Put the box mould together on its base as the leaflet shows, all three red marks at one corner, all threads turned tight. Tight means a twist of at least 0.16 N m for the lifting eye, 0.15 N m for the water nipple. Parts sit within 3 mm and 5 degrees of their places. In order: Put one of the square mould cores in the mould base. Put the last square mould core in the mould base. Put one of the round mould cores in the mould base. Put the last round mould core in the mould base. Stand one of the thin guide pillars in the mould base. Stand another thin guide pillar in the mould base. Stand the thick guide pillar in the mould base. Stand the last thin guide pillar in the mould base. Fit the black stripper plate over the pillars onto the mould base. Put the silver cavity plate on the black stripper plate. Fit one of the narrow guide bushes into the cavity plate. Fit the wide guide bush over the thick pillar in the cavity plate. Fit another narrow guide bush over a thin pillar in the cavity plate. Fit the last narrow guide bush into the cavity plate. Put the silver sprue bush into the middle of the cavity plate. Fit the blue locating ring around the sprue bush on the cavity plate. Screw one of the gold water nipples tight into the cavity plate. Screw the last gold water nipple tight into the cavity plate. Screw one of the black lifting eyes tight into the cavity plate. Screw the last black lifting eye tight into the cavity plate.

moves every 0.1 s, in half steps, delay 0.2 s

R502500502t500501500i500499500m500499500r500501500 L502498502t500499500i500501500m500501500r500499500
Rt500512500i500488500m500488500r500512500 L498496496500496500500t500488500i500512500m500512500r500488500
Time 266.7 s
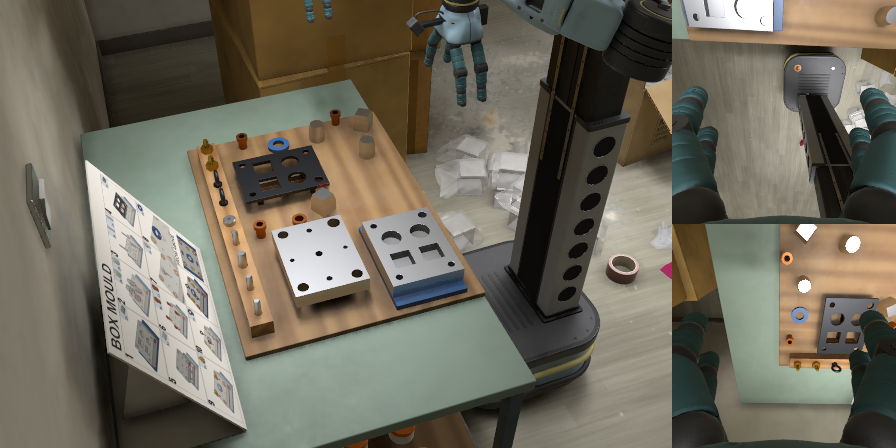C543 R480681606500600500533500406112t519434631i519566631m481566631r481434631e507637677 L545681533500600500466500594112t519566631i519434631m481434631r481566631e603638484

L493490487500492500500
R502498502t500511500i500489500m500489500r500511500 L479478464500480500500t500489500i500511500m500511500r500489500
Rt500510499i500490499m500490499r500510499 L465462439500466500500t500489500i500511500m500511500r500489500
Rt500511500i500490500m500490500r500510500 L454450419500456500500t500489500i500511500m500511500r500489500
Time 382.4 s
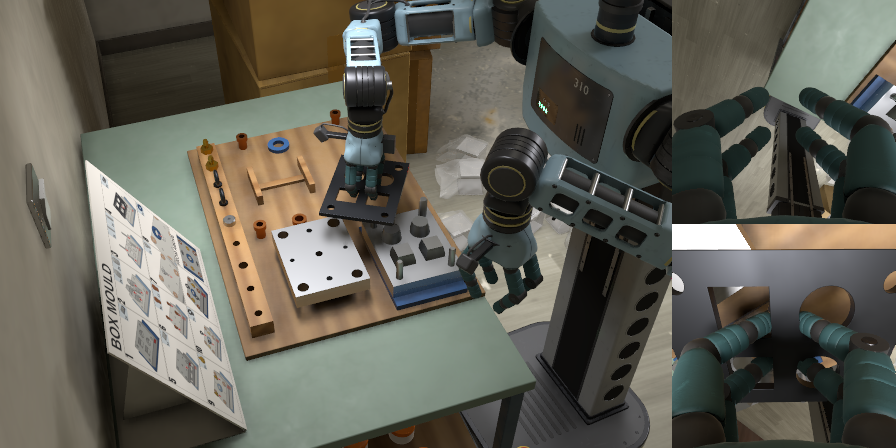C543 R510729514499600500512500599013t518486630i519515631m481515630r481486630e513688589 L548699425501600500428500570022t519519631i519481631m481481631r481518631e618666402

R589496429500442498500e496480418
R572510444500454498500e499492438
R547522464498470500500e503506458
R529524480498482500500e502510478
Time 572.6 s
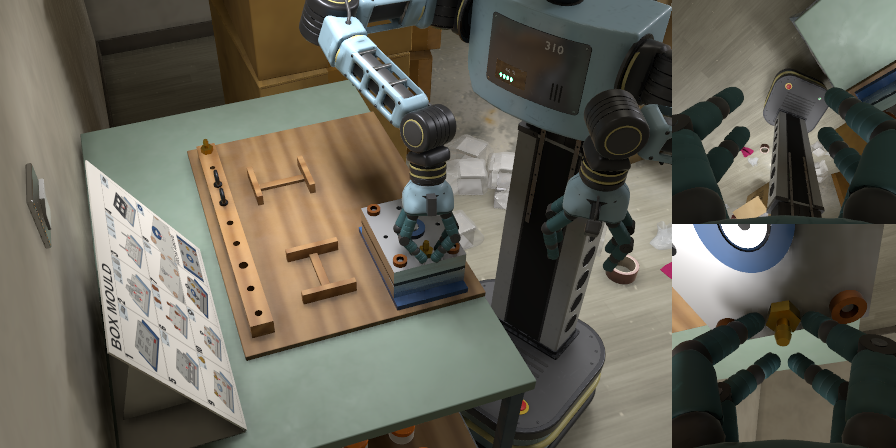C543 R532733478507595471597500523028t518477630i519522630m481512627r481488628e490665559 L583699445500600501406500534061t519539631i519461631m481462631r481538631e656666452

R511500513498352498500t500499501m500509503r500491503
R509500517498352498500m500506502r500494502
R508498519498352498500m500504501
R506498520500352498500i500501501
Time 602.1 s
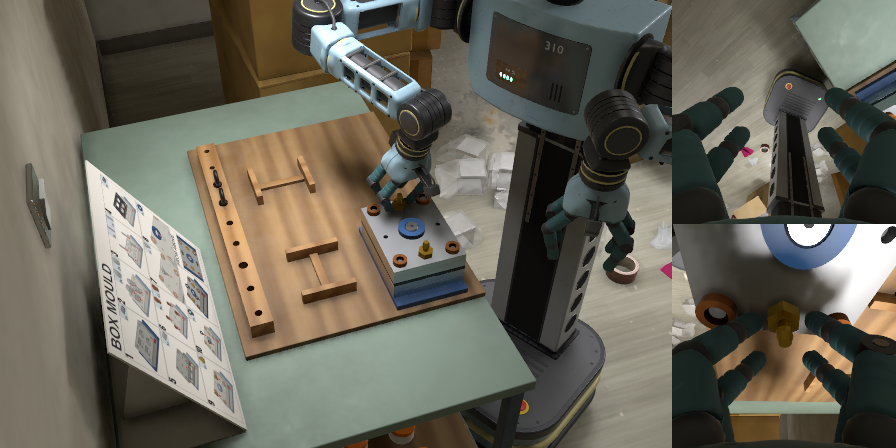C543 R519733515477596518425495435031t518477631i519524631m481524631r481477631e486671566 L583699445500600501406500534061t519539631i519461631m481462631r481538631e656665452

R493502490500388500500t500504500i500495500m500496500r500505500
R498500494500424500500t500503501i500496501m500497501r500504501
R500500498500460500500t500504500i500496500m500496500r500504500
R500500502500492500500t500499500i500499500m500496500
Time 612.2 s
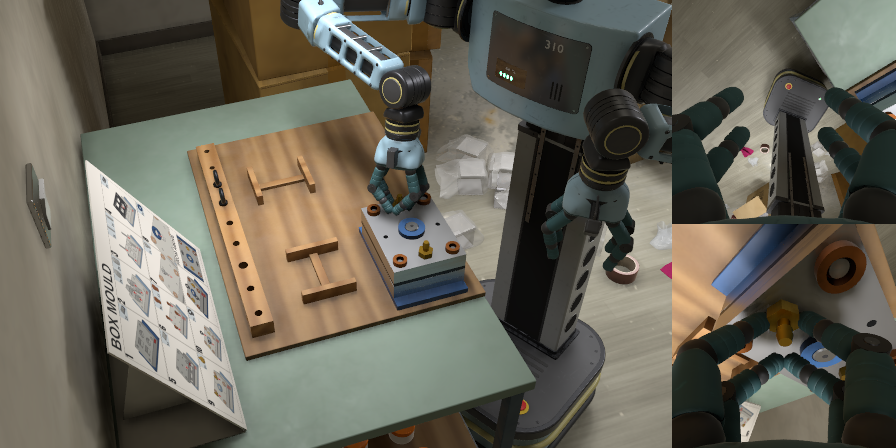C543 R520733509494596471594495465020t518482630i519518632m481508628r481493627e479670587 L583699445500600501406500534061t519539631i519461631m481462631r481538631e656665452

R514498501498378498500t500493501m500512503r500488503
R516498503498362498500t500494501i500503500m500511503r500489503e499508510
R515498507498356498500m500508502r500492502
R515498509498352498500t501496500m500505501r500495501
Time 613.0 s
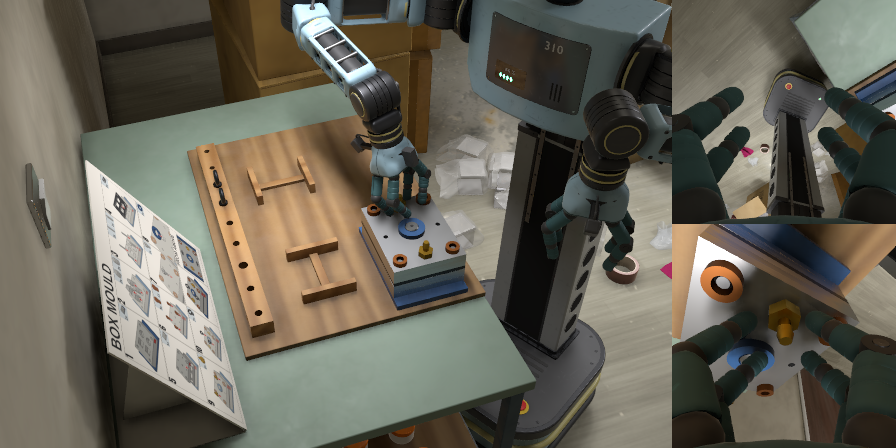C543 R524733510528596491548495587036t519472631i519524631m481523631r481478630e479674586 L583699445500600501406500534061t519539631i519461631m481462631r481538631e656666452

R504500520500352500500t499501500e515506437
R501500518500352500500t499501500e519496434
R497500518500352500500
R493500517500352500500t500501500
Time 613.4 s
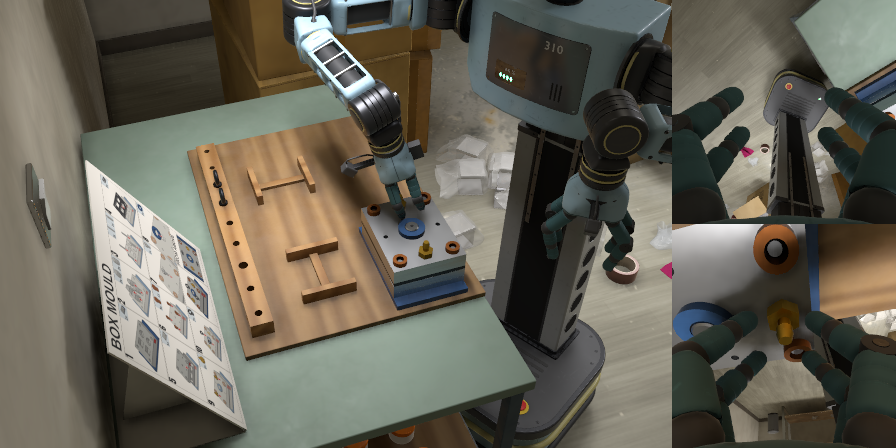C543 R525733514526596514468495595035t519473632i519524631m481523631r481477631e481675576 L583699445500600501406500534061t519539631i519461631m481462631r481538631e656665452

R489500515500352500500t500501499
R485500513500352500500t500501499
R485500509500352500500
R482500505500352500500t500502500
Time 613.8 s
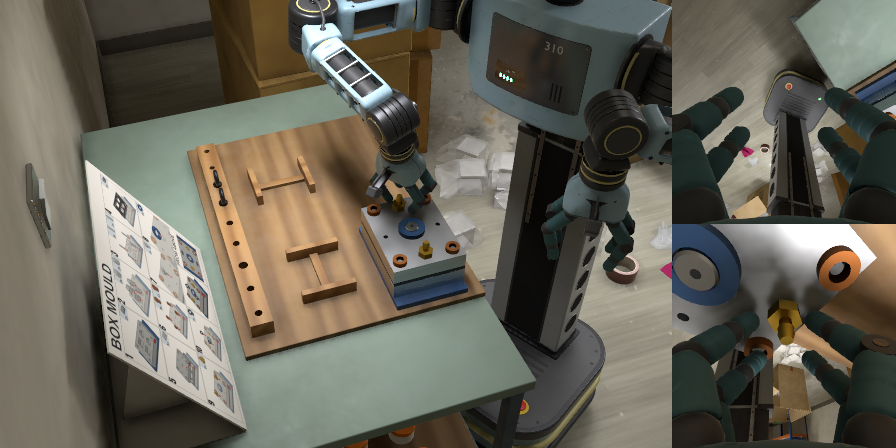C543 R523733516507596528409495540033t518474631i519524631m481523631r481477631e484674569 L583699445500600501406500534061t519539631i519461631m481462631r481538631e656666452

R484500503500352502500e511484481
R484498499500352502500e504478496
R486498497500352502500
R485500493500352500500
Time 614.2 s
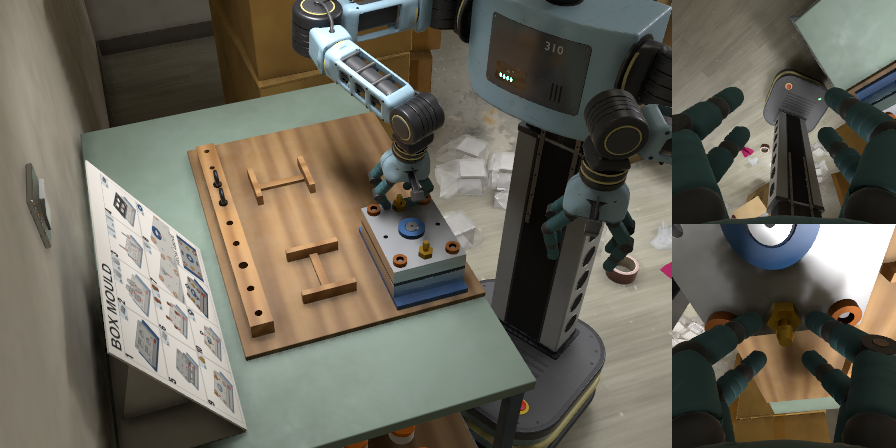C543 R520733516484596524409495460031t518476631i519524631m481523631r481477631e486672566 L583699444500600501406500534061t519539631i519461631m481462631r481538631e656666452

R487500489500352500500i500499500m500499500r500501500
R491500487500352500500t500504499i500492498m500493498r500507498
R495500488500358502500t500509497i500485495m500485495r500515495
R497500490500386502500t500515495i500477491m500477491r500523491
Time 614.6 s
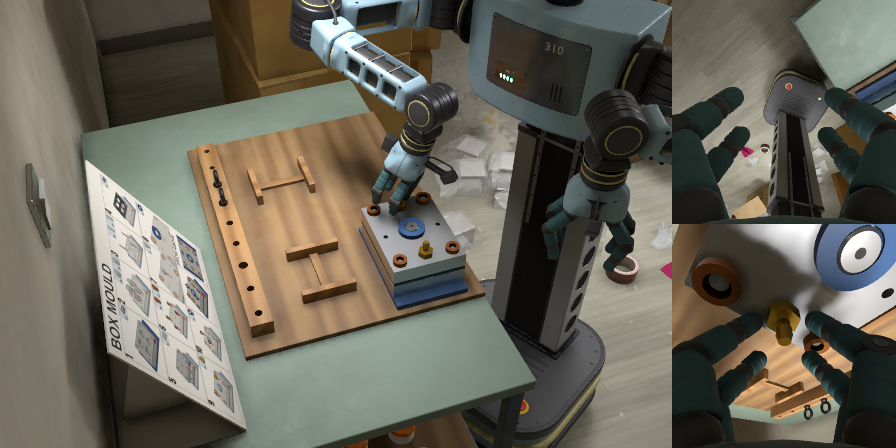C543 R517733514471596504468495405029t518477631i519523631m481522631r481478631e484670569 L583699445500600501406500534061t519539631i519461631m481462631r481538631e656666452

R500500494500422502500t500518493i500473487m500473487r500527487
R502500498500458500500m500481491r500519491
Rt500517494i500473487m500485493r500515493
R500500502500496500500
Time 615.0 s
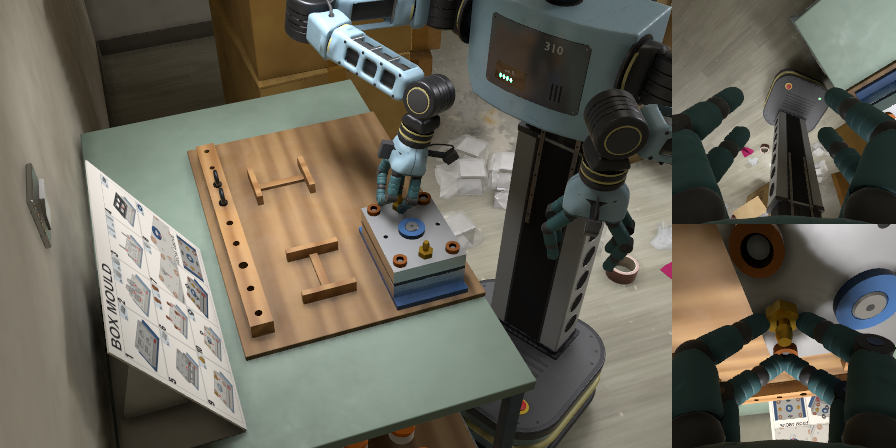C543 R517734512472595489520495402018t518482629i519516629m481505625r481495625e482670574 L583699445500600501406500534061t519539631i519461631m481462631r481538631e656666452

R500500504500508500500
R500500506500532500500i500473487m500485492r500515492
R501500510500560500500
R501500514500592500500
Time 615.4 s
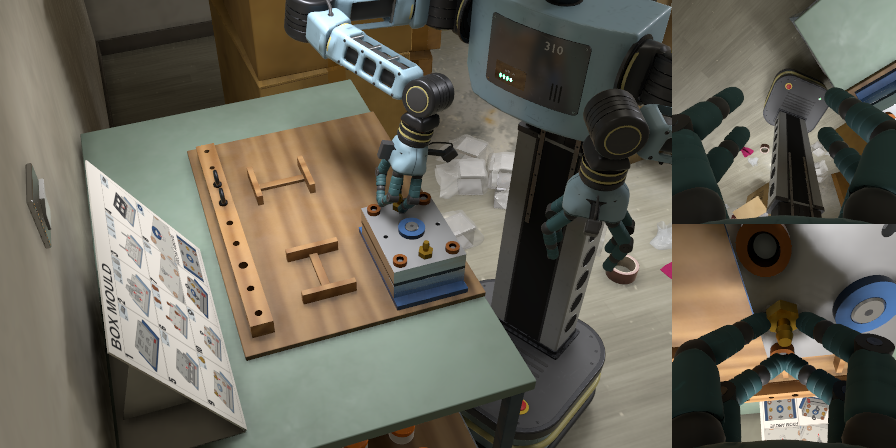C543 R517733512472595490518495402017t518483629i519517630m481505626r481495626e483670574 L583699445500600501406500534061t519539631i519461631m481462631r481538631e656666452

R503500516500618500500e515502461
R507500517500632500500
R509500515500638500500
R513500515500640500500
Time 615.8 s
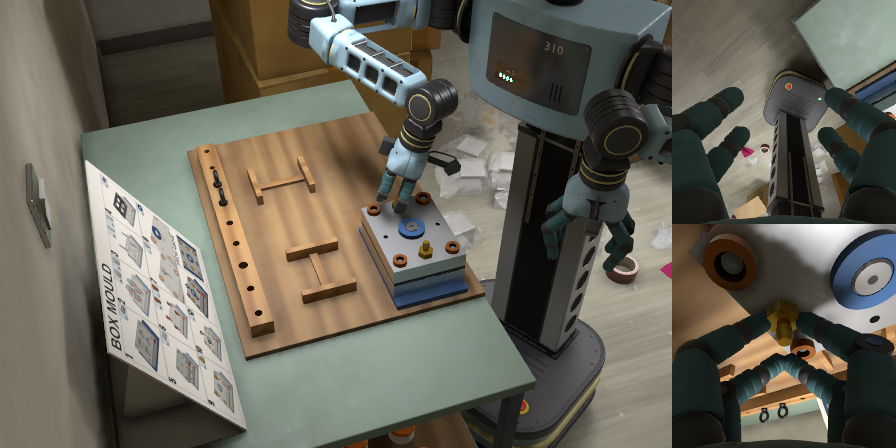C543 R517733514471596507461495408017t518483629i519517630m481505626r481495626e485670569 L583699445500600501406500534061t519539631i519461631m481462631r481538631e656666452

R515500513500642500500
R517500509500642502500
R519500507502642502500
R518500503500642502500
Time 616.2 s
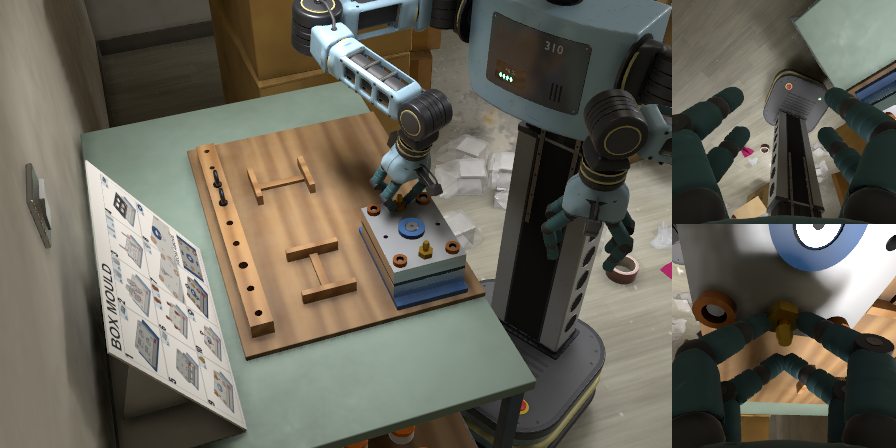C543 R520734516485596525407495464017t518483629i519517630m481505626r481495626e486673566 L583699445500600501406500534061t519539631i519461631m481462631r481538631e656666452

R518500499500642500500e490510521
R516500497500640500500e488504527
R513500493500640500500
R513500491500642500500i500471486
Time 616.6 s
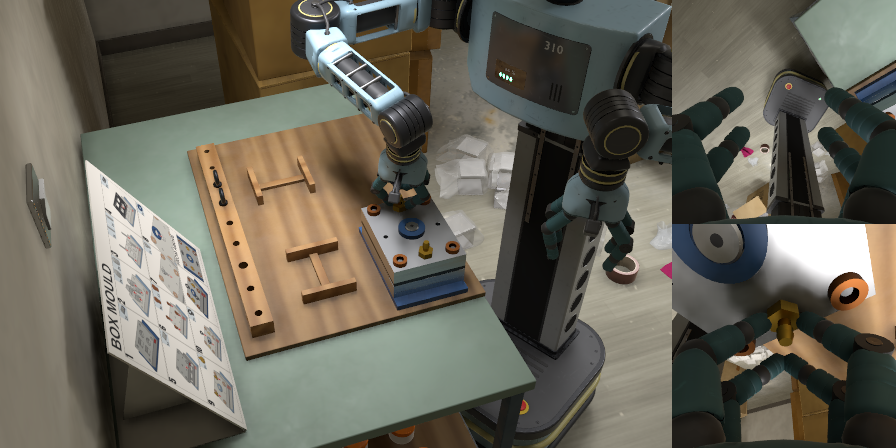C543 R523734516507596529409495541017t518483629i519517630m481505626r481495626e484675568 L583699445500600501406500534061t519539631i519461631m481462631r481538631e656665452

R509500489500642500500
R507500487500642498500
R503500486500642498500
R501500486500642498500
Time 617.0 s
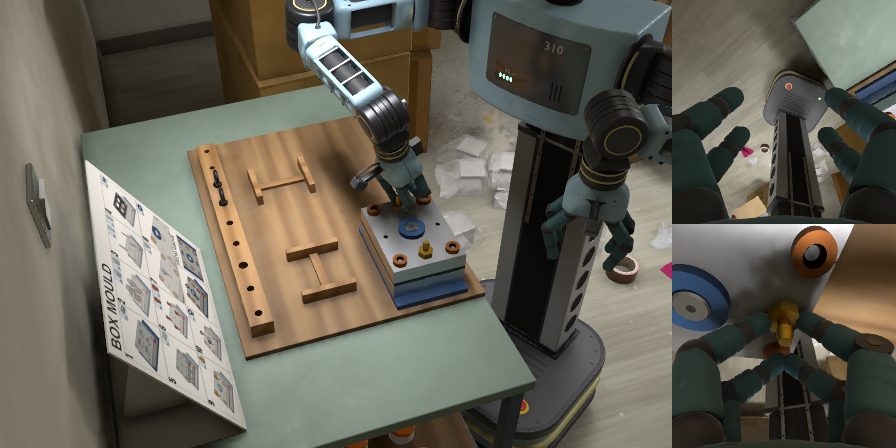C543 R525734514525596515465495593017t518483629i519517630m481505626r481495626e481676576 L583699445500600501406500534061t519539631i519461631m481462631r481538631e656666452

R497500486500638500500e488488555
R495500488500622500500
R495500490500602498500
R496500494500582498500
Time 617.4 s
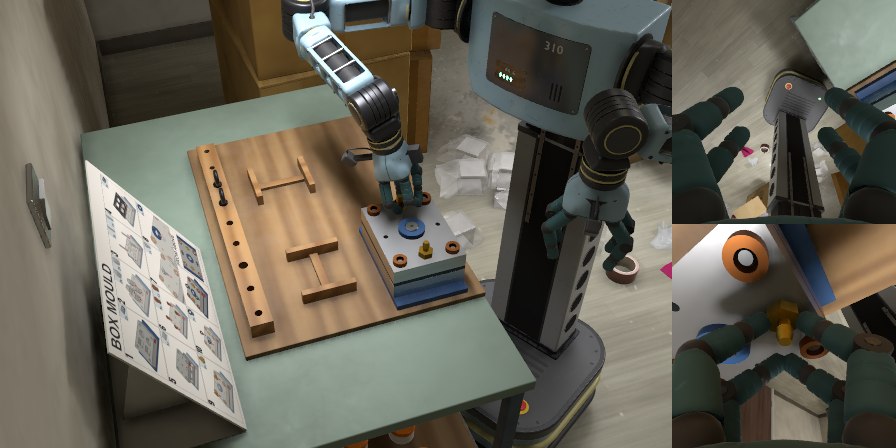C543 R525734511528596493540495592017t518483629i519517630m481505626r481495626e479674585 L583699445500600501406500534061t519539631i519461631m481462631r481538631e656666452

R496500496500566498500
R496500496500554500500
R498500498500544500500
R498500498500528500500
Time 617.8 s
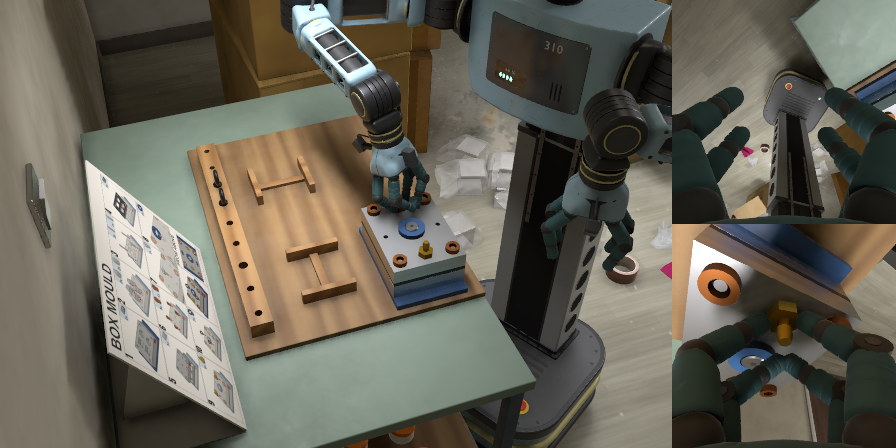C543 R524734509524595482573495568018t518483630i519517630m481505626r481495626e479674589 L583699445500600501406500534061t519539631i519461631m481462631r481538631e656666452

R500500500
R500500500500506500500
hold
hold
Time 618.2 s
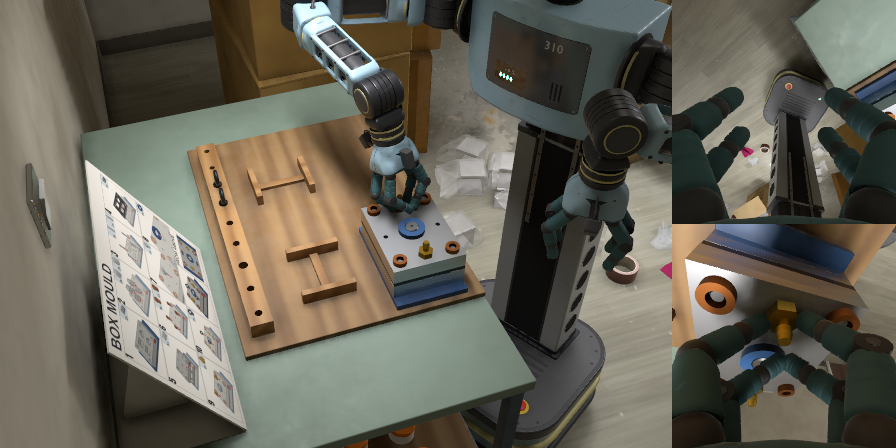C543 R523734509521596480581495559018t518483630i519517630m481505626r481495626e479673589 L583699445500600501406500534061t519539631i519461631m481462631r481538631e656666452

hold
R500500500500506500500
R500500500500508500500
R500500500500508500500
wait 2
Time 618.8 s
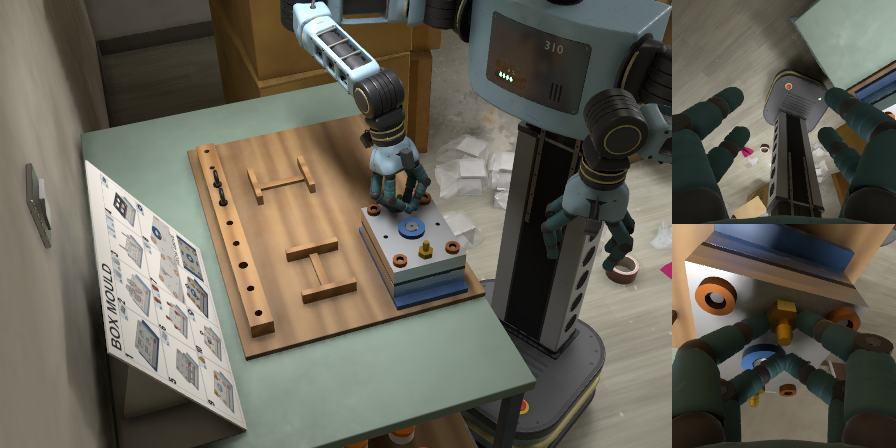C543 R523734509521596479582494557018t518483630i519517630m481505626r481495626e479673589 L583699445500600501406500534061t519539631i519461631m481462631r481538631e656666452

hold
R500500500498506500500
R500500500498510500500
Ri499472485
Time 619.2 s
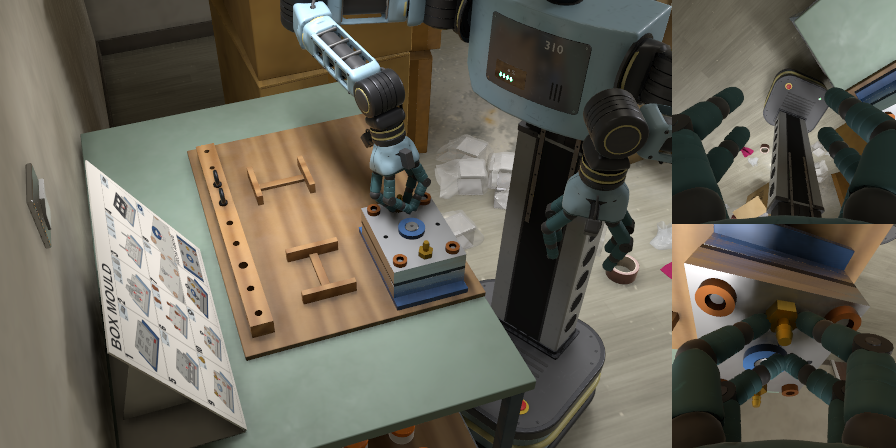C543 R523734509521596479583494556018t518483630i519517630m481505626r481495626e479673589 L583699445500600501406500534061t519539631i519461631m481462631r481538631e656666452

R500500500500506500500
Ri499472485
Ri499472485
Ri499472485
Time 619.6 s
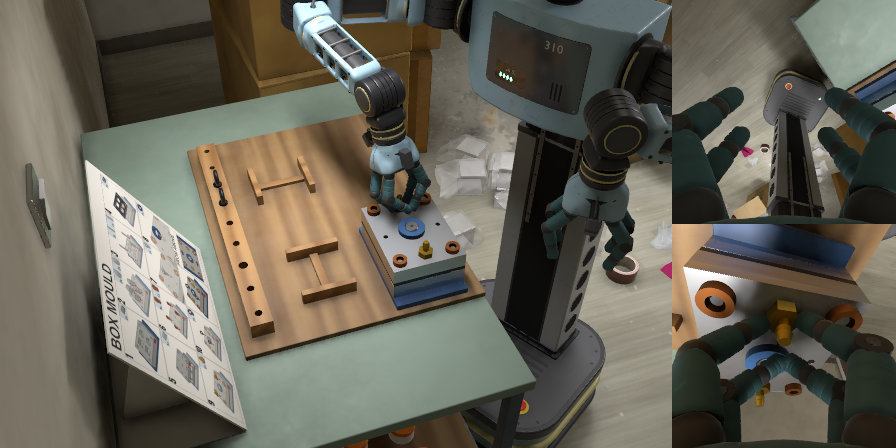C543 R523734509520595478585494553018t518483630i519517630m481505626r481495626e479673590 L583699445500600501406500534061t519539631i519461631m481462631r481538631e656666452

Ri499472485
R500500500500504500500i499472485
R500500500500508500500i498472485
Ri498472485
Ri498472485
R500500500500504500500i498472485
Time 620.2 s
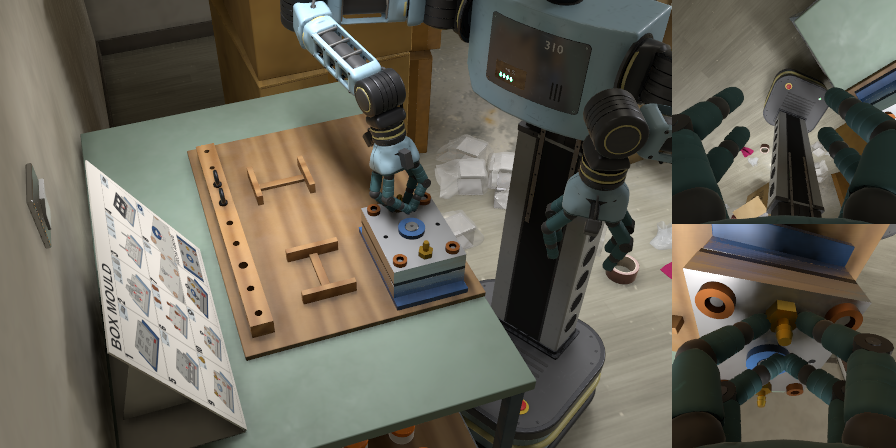C543 R523734509520596478586494551018t517482630i519517630m481505626r481495626e479673590 L583699445500600501406500534061t519539631i519461631m481462631r481538631e656666452

Ri498472485
Ri498472486
Ri498472486
Rt501513495i498478490m500489494r500511494
R502500502498496500500t500504498i499492497m500496498r500504498
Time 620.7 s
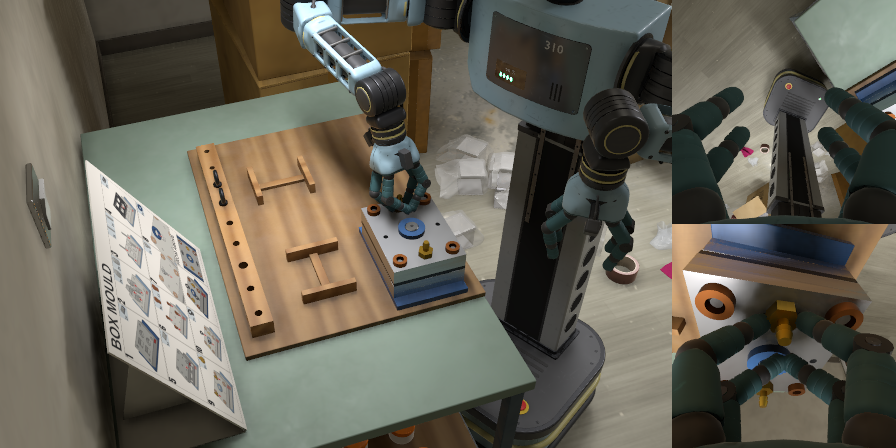C543 R523734509519596478586494550018t517482630i519517630m481505626r481495626e479673590 L583699445500600501406500534061t519539631i519461631m481462631r481538631e656666452

R502500502498488500500t500499500i500501500m500501500r500499500
R504500502498478500500t500497500i500503500m500503500r500497500
R504498502500474500500t500496500i500504500m500504500r500496500
R504490502500478500500
R502474504
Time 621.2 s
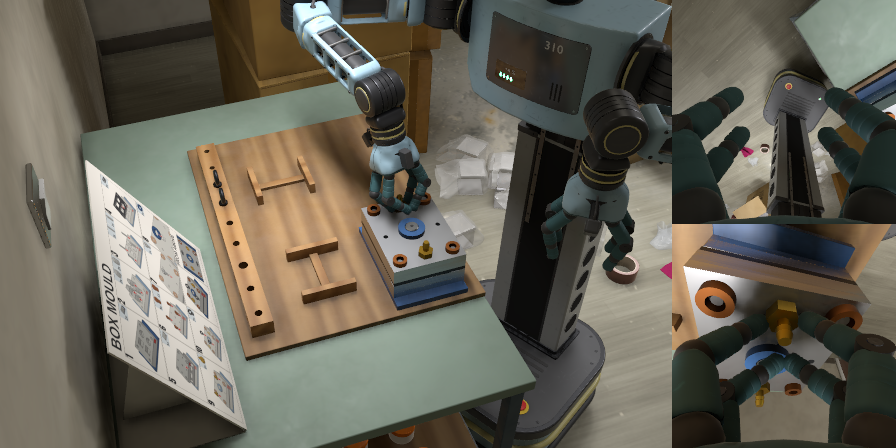C543 R523734509521595479582495557023t517480630i519519630m481508627r481492627e479674589 L583699445500600501406500534061t519539631i519461631m481462631r481538631e656666452

R498452504t501500500m500508502r500492502
R492434507500500500500t501500501i500501501m500510503r500490503
R477430508502502502500i500501501m500510504r500490504
R457440513504506504500t501503501i500497501m500504503r500496503e502472520
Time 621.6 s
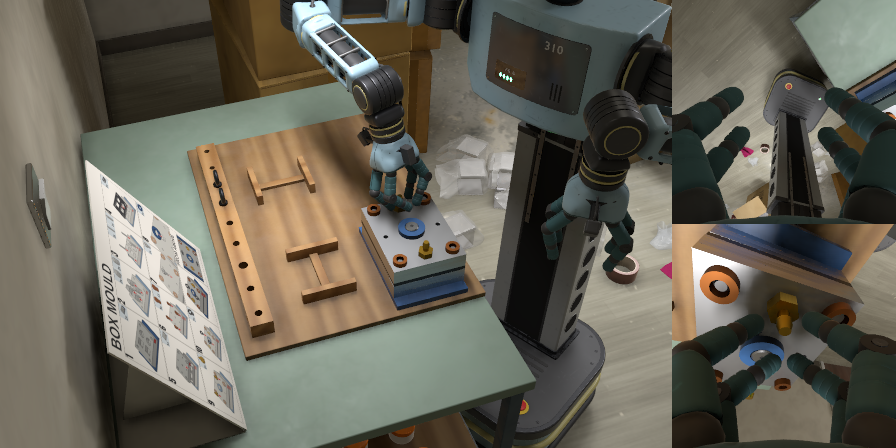C543 R524729509522595480578495563027t518478630i519521630m481513627r481487628e479672590 L583699445500600501406500534061t519539631i519461631m481462631r481538631e656666452

R429462520504508506500
R404482528507512508500t500501500i500497499m500499500r500501500
R378500534509514509500t500508498i500488496m500488496r500512496
R365512539511516509500t500504499i500494498m500495498r500505498
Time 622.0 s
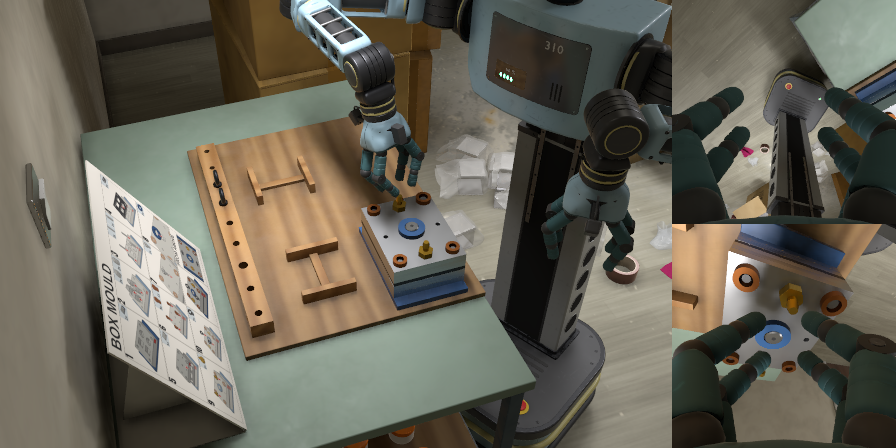C543 R516720511520596481580495560023t519480631i519520631m481519631r481481631e479668595 L583699445500600501406500534061t519539631i519461631m481462631r481538631e656666452

R357520539511516509500t500509497i500487496m500488496r500512496
R353522540511518511500t500498501i500505502m500505502r500495502
R353524540511518511500
R353522542513518511500t500495502m500508503r500492503e501504512
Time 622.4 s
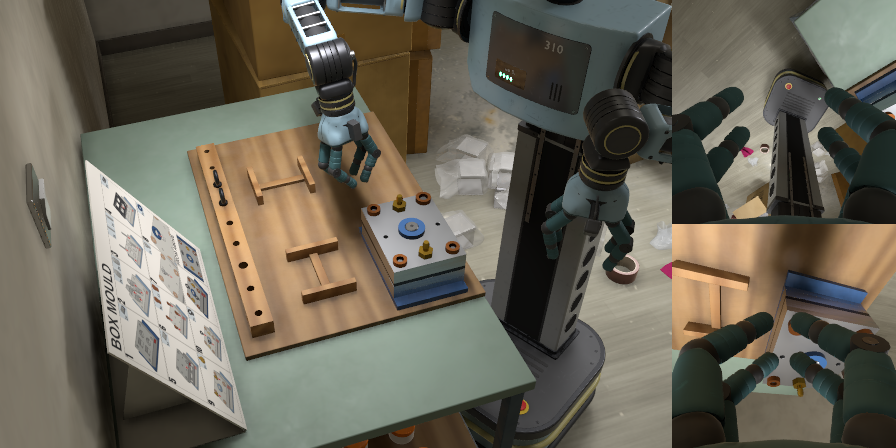C543 R494722517514598485585496553007t519487629i519510628m481510628r481490628e479670602 L583699445500600501406500534061t519539631i519461631m481462631r481538631e656666452

R351524542513518511500e500500502
R353522542513518511500
R353522540513518511500
R355524539513516511500
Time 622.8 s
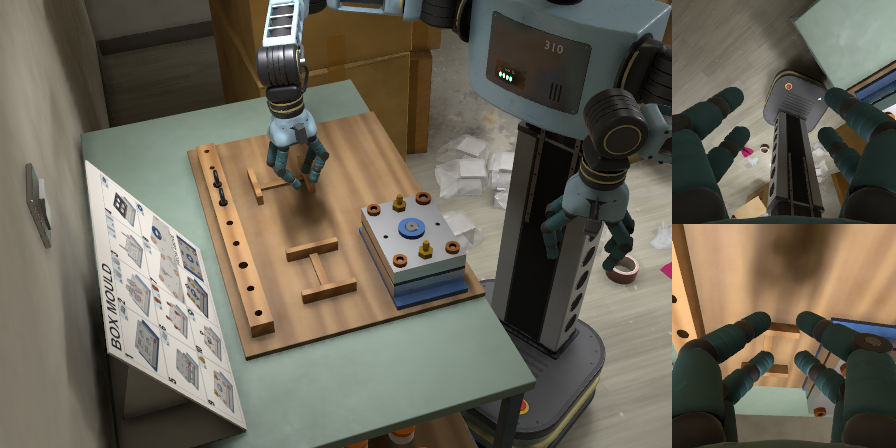C543 R470726523509599490590497544019t519482631i519518631m481517631r481483631e479671604 L583699445500600501406500534061t519539631i519461631m481462631r481538631e656665452

R364528537513516511500
R380532533511514511500
R406530527509512509500
R431526519507508508500
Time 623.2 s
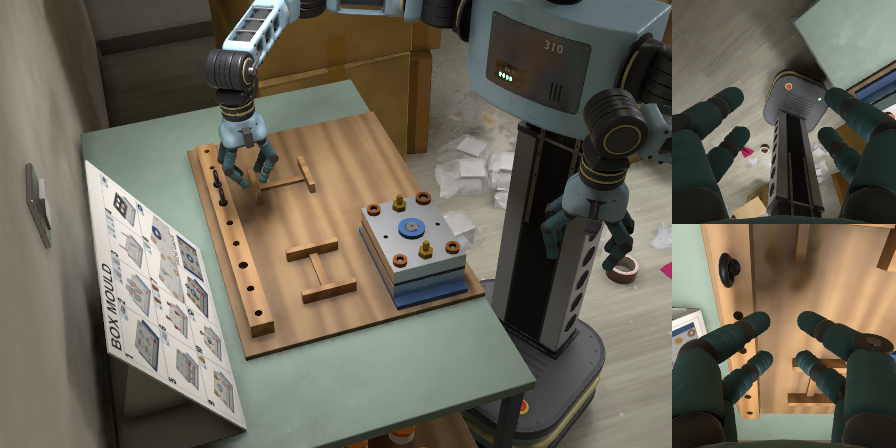C543 R447730529504600497594497535020t519482631i519518631m481518631r481482631e479672599 L583699445500600500406500534061t519539631i519461631m481462631r481538631e656665452

R461518513
hold
hold
hold
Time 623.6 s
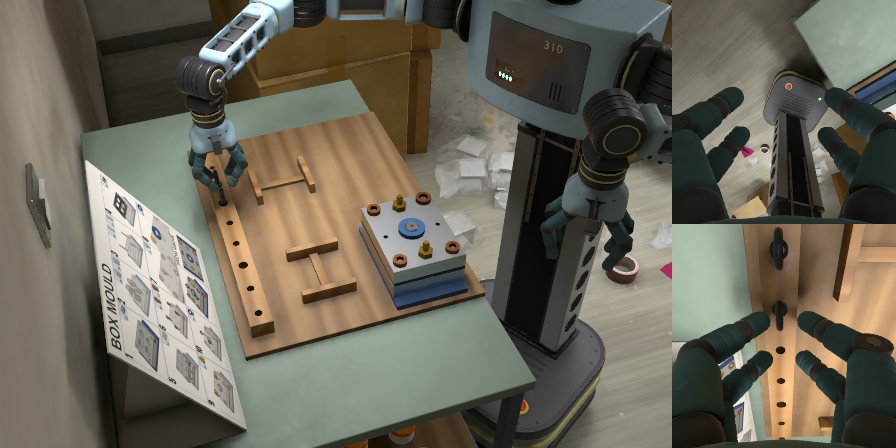C543 R436734532501600500595499531020t519482631i519518631m481518631r481482631e479674595 L582699445500600501406500534061t519539631i519461631m481462631r481538631e656665452

hold
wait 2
R502498500
R504498500
hold
